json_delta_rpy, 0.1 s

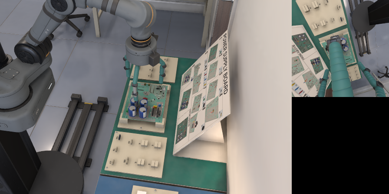R 518 106 957, 1 0 -100, -92 -39 0, 128. Base. Camera 656 -700 1775, -10 67 -73, 99 15 0

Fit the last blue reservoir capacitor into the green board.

{"arm": {"position": {"x": 1.6, "y": 1.1, "z": -0.8}, "rotation": {"roll": -0.3, "pitch": 0.0, "yaw": 3.9}}}
